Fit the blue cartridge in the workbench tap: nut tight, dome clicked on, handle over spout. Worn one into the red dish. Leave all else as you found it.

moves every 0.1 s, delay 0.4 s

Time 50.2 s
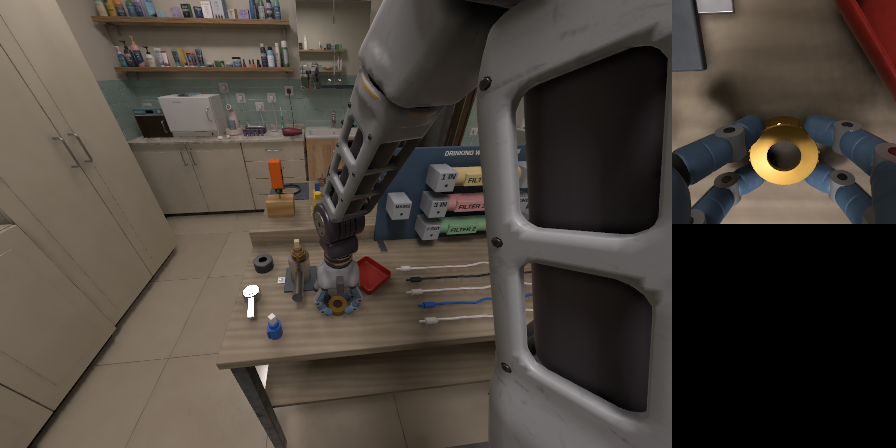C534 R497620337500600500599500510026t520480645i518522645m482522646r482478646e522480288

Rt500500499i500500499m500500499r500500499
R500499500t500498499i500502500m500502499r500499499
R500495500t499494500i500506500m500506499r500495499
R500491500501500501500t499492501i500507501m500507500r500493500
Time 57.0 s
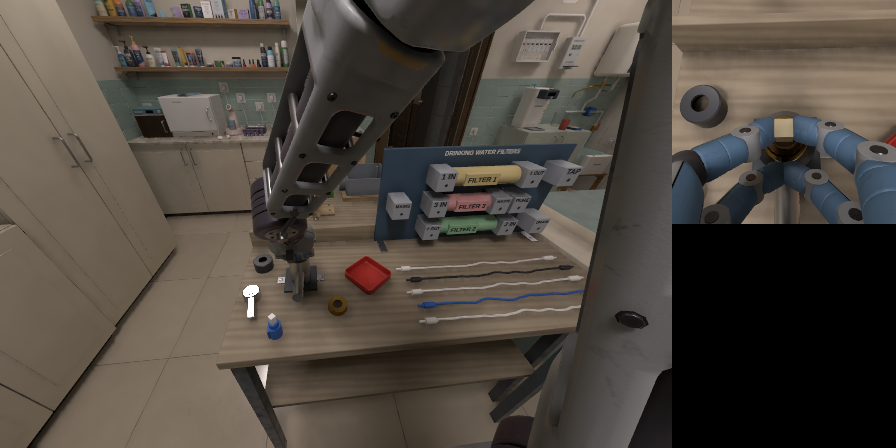C534 R471592356494581558599500511004t518490645i518511645m482504646r482495646e521475270

R510475499503496499500
R519482500504492498500
R529495501504488498500
R535508504504484497500
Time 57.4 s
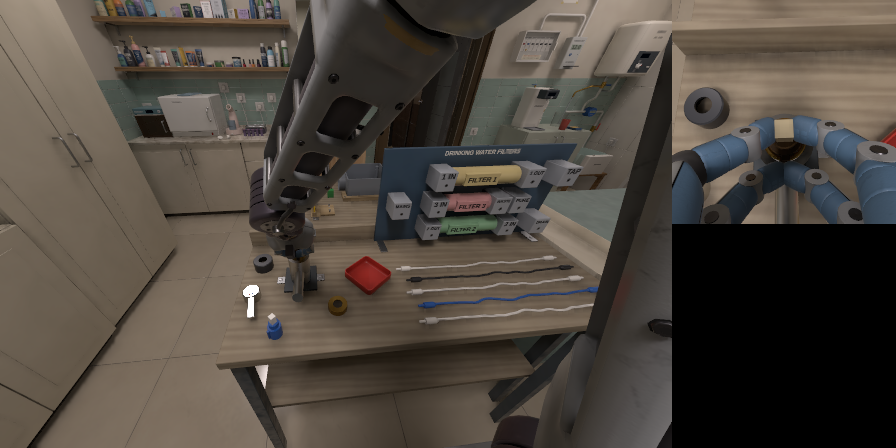C534 R471588356494581558599500511004t518490645i518511645m482504646r482495646e523475268

R540513504503482496500
R542516504502482496500
R545516503500483497500
R547518503499483498500
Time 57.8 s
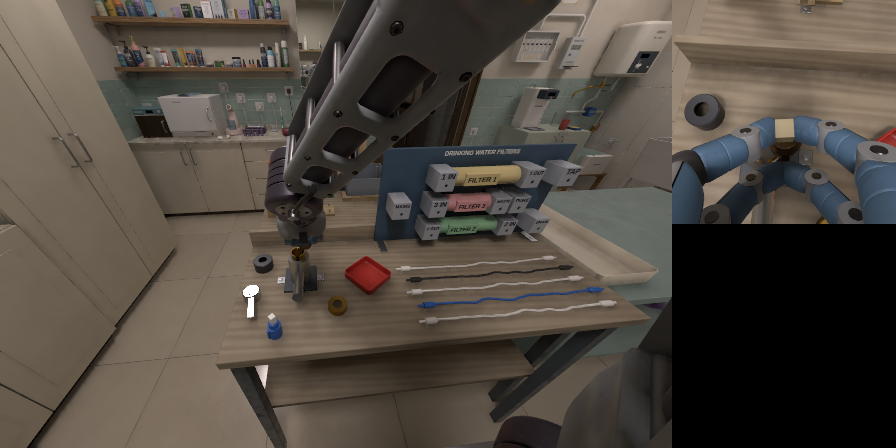C534 R478581356489579561598497521004t518491645i518511645m482504646r482495646e531472261

R548519504497482499500
R547520504496482500500
R543521504494483501500
R537521504494484502500
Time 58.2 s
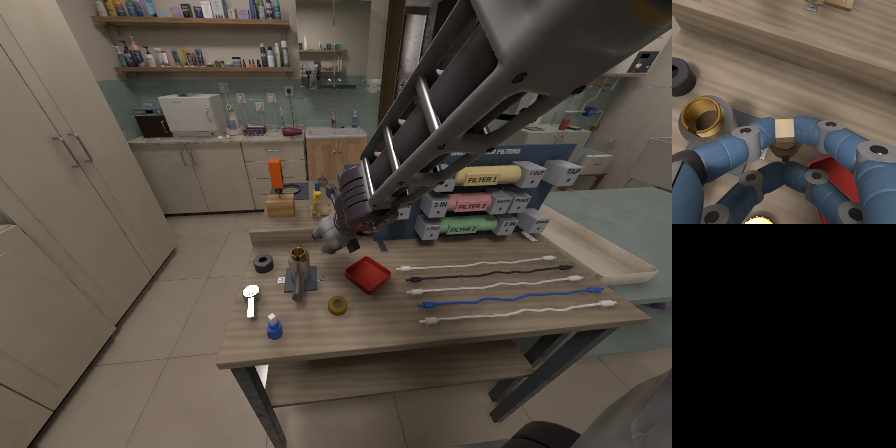C534 R496587358477578559588492546004t518491645i518511645m482504646r482495646e537472260

R526517502496488502500
R515511501499492502500
R507505501500496501500
hold
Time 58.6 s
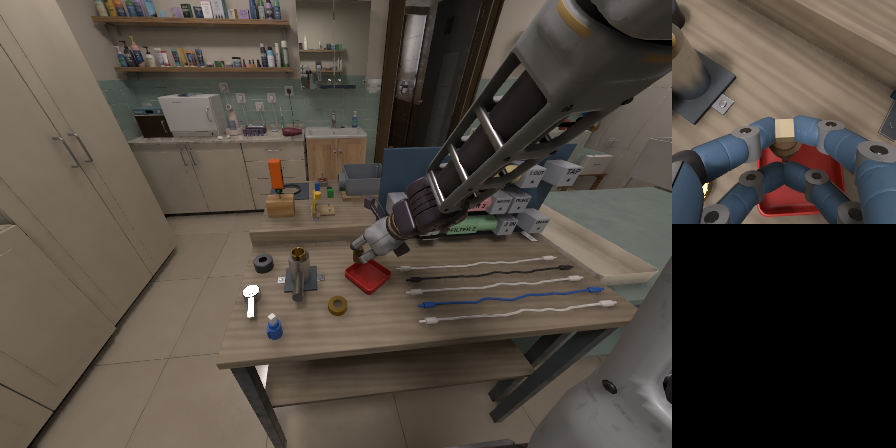C534 R515595359462581546573495568004t518491645i518511645m482504646r482495646e540473269

hold
hold
R499502499
R498506499
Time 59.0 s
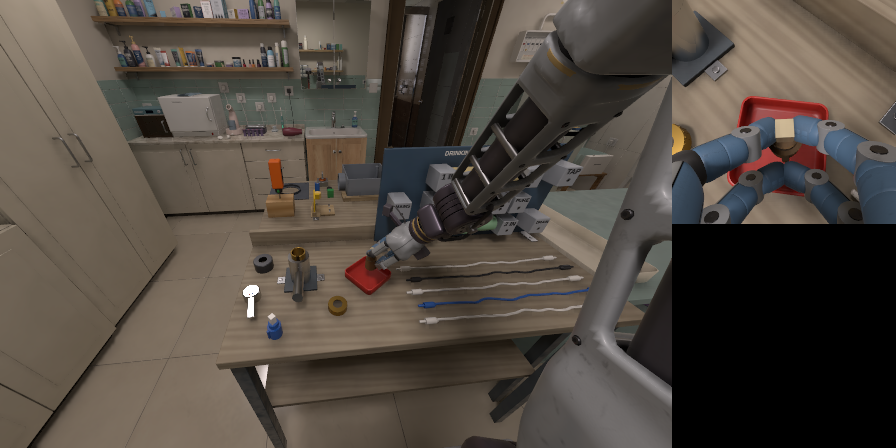C534 R523601359454581537563500577004t518491645i518511645m482504646r482495646e545476279

R496511499
R496515499
R497515499
R499513499
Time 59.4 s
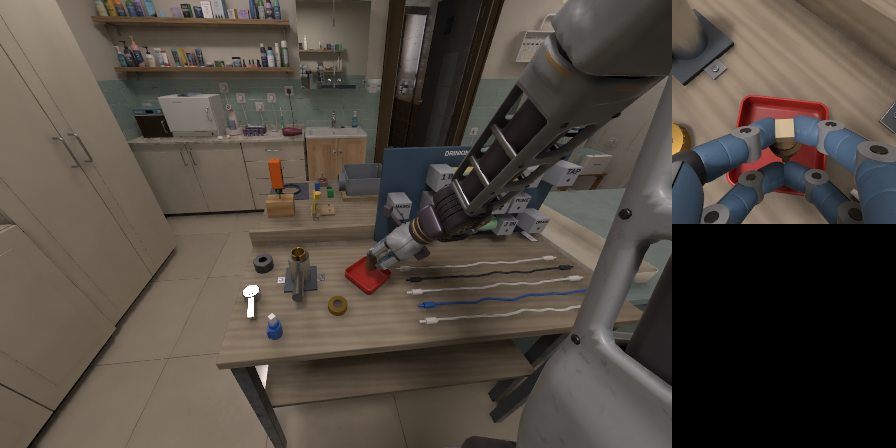C534 R522602359455581537563500577004t518491645i518511645m482504646r482495646e544476279

R500509500
R500506500
hold
Rt501536474i500450454
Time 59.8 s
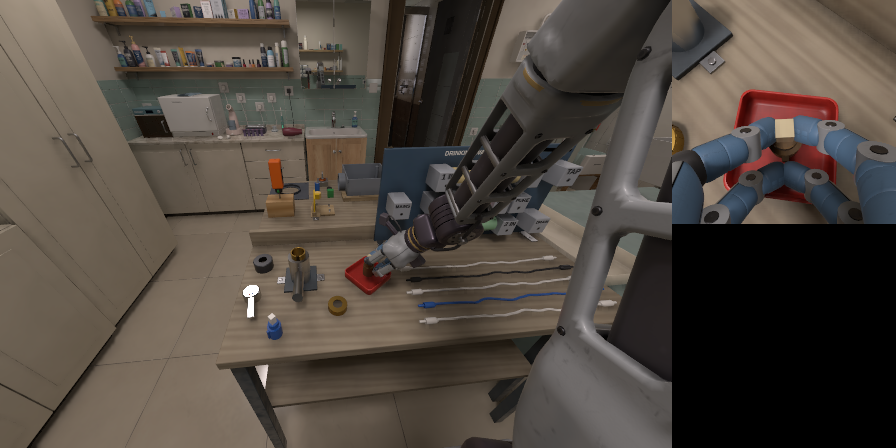C534 R521607359455581537563500577004t518491645i518511645m482504646r482495646e544477284

hold
hold
R500500500500499500500t500520489i500469482m500469479r500531480
R500499500t499500500i500499500m500499500r500501500
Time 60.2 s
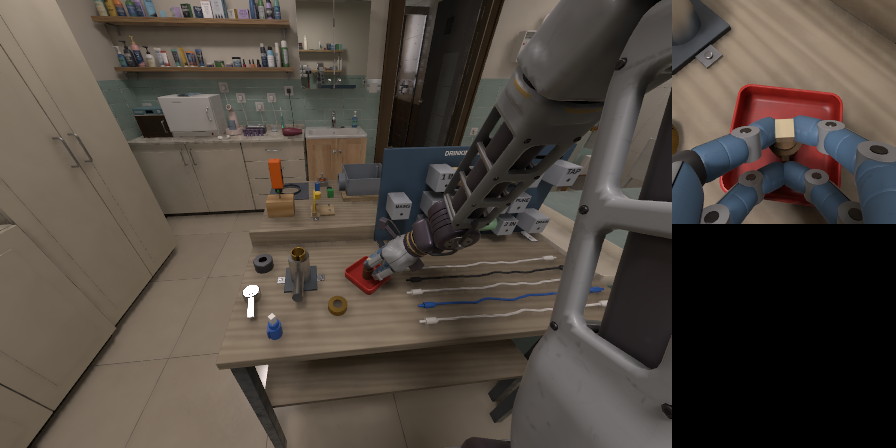C534 R521610359455581537563500577004t518491645i518511645m482504646r482495646e545478287

R500499500500499500500t499500500i500500501m500500501r500500501
Rt499500500i500501500m500500499r500500499
Rt500500499m500500499r500500499
Ri500500499
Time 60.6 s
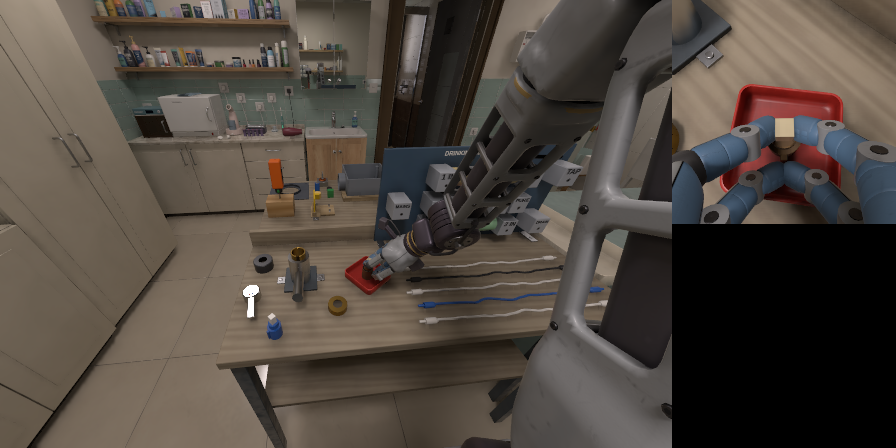C534 R521610359454581537563500578005t519490645i518511646m482504646r482495646e545478287

R500496500t500496499i500503499m500504499r500496499
R498490499499500500500t500489501i500509500m500511500r500489500
R492481494498500499500t500487501i500510500m500514500r500487500
R485476489498501498500t500492502i500507501m500512501r500489501
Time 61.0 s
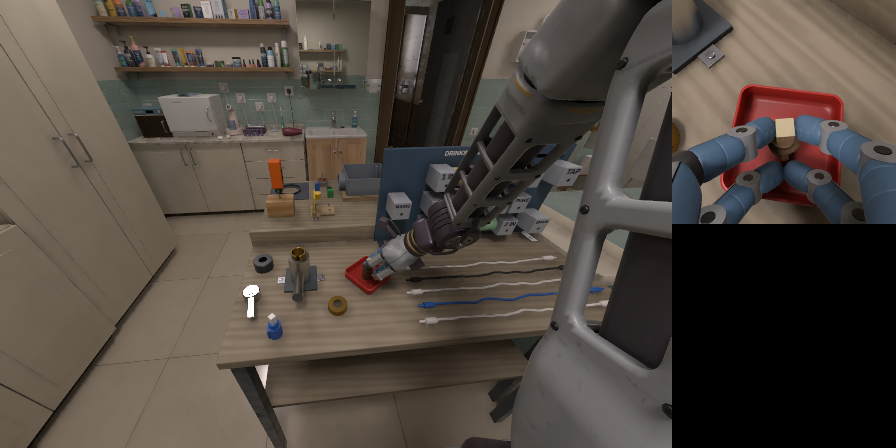C534 R521609359454581537562500578010t518488645i518514646m482507647r482492646e545478287

R477476483496501497500t500498500i500502500
R470481479495501496500t500502500i500499500
R467486476495501495500
R466490474495501496500
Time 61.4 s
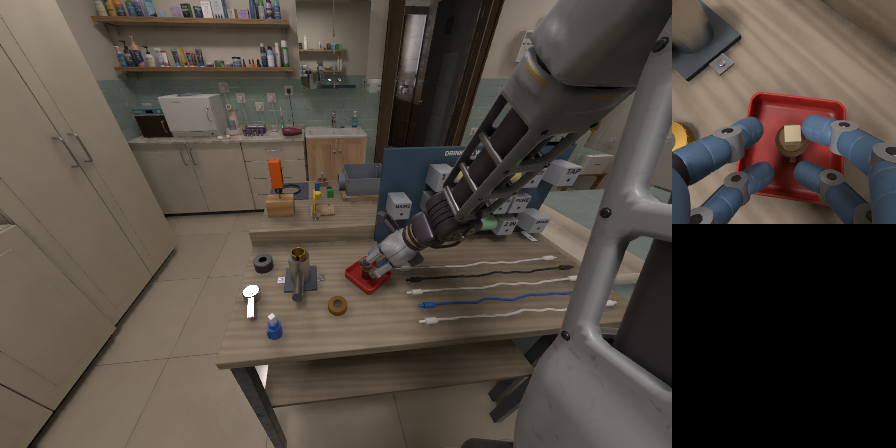C534 R519604357455582535562500578029t518477646i518522646m482517646r482483646e544476282

R465491474495501496500
R465492474497501496500
R466494474498501497500
R466497474497502498500
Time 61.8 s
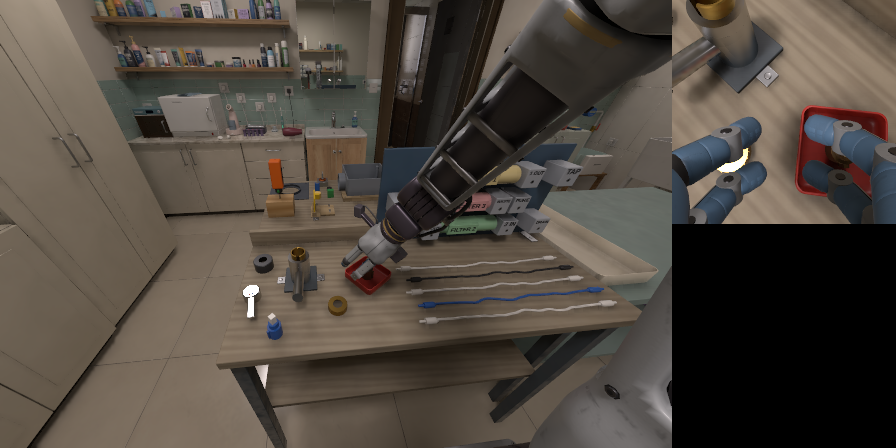C534 R507597348461587531564501577028t518478646i518522646m482521647r482479647e539473267

R466501474495501497500
R466504474495501497500
R466507474495501496500
R466508475495501496500
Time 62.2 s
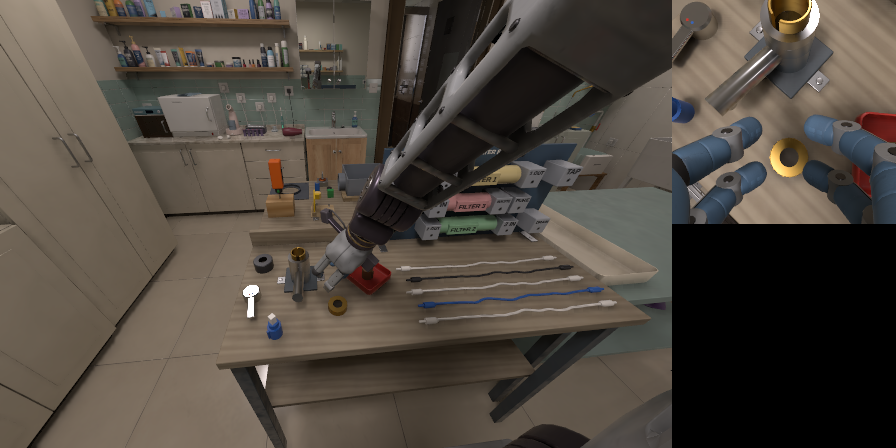C534 R492594336467590528565501576028t518478646i518522646m482521647r482479647e538472257

R467508476496502496500
R470507477498502497500
R477506482500501498500
R486503488
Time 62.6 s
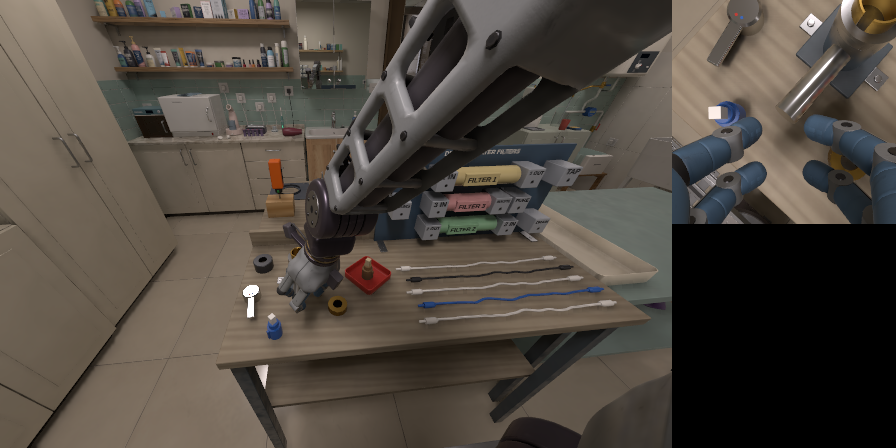C534 R478596325473594522566502575028t518478646i518522646m482521647r482479647e536472257

R493501494
hold
hold
hold
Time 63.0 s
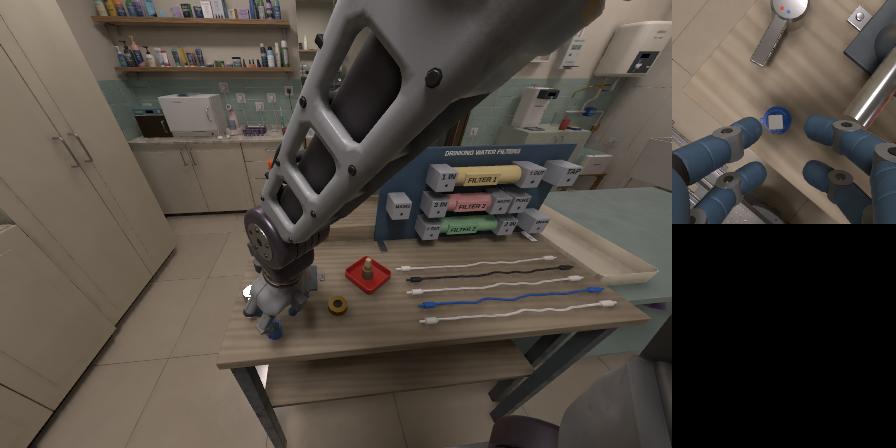C534 R467599317477595521567500574028t518478646i518522646m482521647r482479647e530472259

R500503501
R500507502500499500500
R500512502500497500500
R500516502500497500500
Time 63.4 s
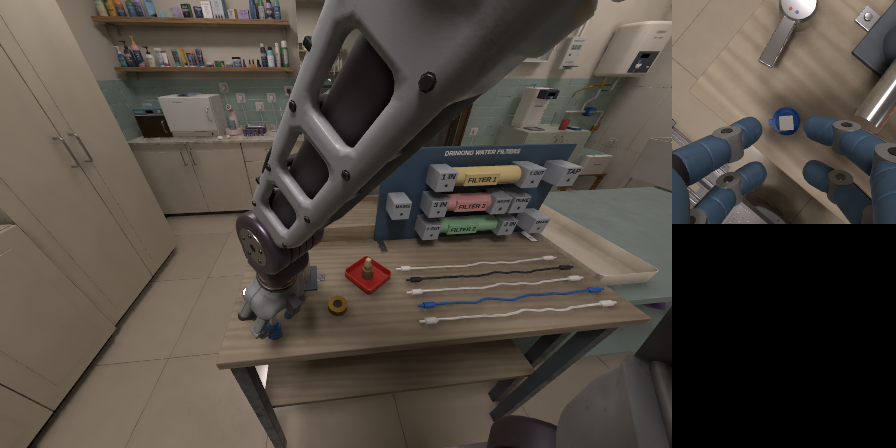C534 R465599316477595521568500574028t518478646i518522646m482521647r482479647e530472259

R500517501
R500516501500499500500
R500512500
R500508500
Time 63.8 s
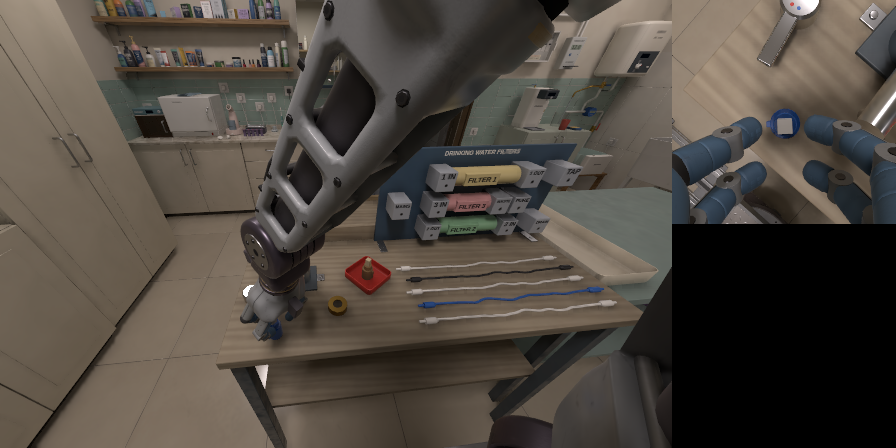C534 R465602316477595520566500575028t518478646i518522646m482521647r482479647e528473261

hold
hold
hold
Rt500502501i500497501m500496500r500504500
